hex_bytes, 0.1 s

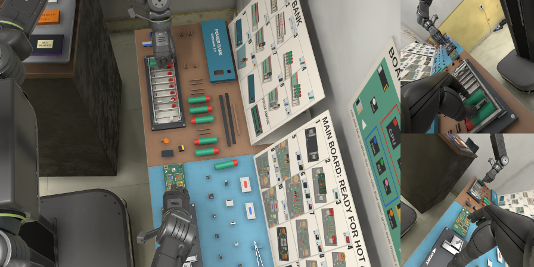R -58 1205 312, 0 100 0, -7 0 100, 81, tips 13 -10 103, 18 89 104, 3 90 105, -11 90 102, -24 88 86. L -103 1242 776, 0 100 0, -13 0 99, 7, tips 12 -25 104, 13 -51 105, 6 -38 53, -9 -35 47, -18 -35 43. Base. Camera 2140, 1 92 40, 100 -1 0

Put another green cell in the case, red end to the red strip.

800800800800800800000800800800800800800800800800800800800800800800800800800800800800FFF800800800800800800800800800800800800800800800800800800
